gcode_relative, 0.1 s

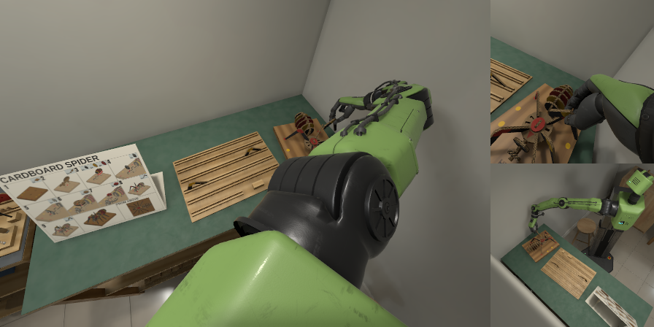R 153 -746 199, 14 22 -97, 90 -44 3, 1, tips 16 38 125, 24 55 125, 6 54 125, -10 43 55. Base. Head -52 58. Camera 93 -55 781, 33 -42 -85, -79 -62 0

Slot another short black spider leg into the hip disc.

G91 G1 X0.2 Y0.5 Z-9.5 A0.0 B0.0 C0.0 S0.0
